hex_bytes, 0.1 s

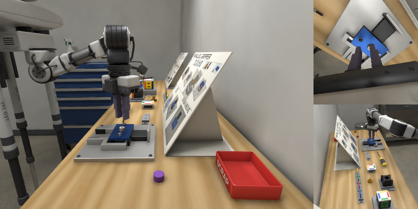R -109 182 519, 0 100 -1, 81 -1 -58, 20. Base. Camera 1065, 0 28 96, 100 1 0

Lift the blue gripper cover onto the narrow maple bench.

7EE80F7F77F27FE849D05800800800
